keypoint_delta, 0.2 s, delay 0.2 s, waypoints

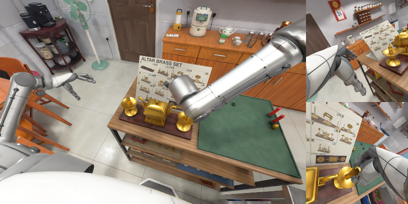R 177 473 338, 0 100 -1, 84 0 55, 31, tips 15 27 134, 26 73 135, 7 74 136, -11 44 64. L -372 474 473, 44 89 12, -55 38 -75, 104, tips 9 10 133, 25 -112 135, 6 -113 135, -11 -113 131. Base. Camera 652, 0 78 63, 100 0 0

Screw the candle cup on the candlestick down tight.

R500500500505499487497499511t500501500i499501500m500500500r500499506 L502499501496500498498503498
